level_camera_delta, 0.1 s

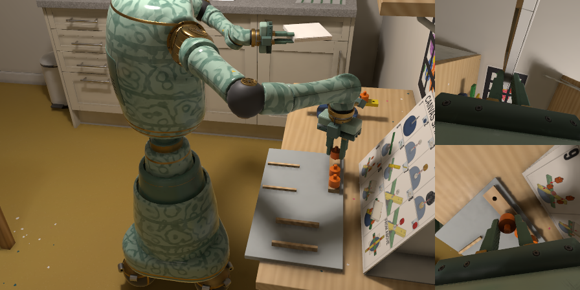R 305 800 1081, 1 100 1, 79 0 -62, 28. L 250 695 1688, 100 3 -4, 3 -100 1, 15. Base. Camera 870, -3 57 82, 100 5 0

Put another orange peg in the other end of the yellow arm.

R500462531500495501490 L500500500500500500492 B500500500
